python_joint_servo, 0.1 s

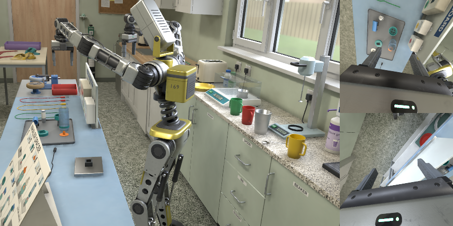R joints 151 49 -123 105 130 -98 47, 363 -239 1250, 0 0 -100, 0 100 0, 110. L joints 115 12 -100 43 -70 105 -16, 565 135 1220, 0 0 -100, -73 -68 0, 78. Torso joints 474. Base. Camera -654 1704 1595, 33 -89 -31, -93 -37 6
right.servo_j([2.640, 0.856, -2.138, 1.825, 2.262, -1.716, 0.823])
right.gripper.move(0.110)
left.servo_j([2.006, 0.207, -1.745, 0.749, -1.219, 1.827, -0.274])
left.gripper.move(0.078)
torso.move(0.474)
base.move(0.000, 0.000, 0.000)

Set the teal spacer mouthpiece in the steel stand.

left.servo_j([1.932, 0.262, -1.757, 0.873, -1.244, 1.725, -0.220])
left.gripper.move(0.077)
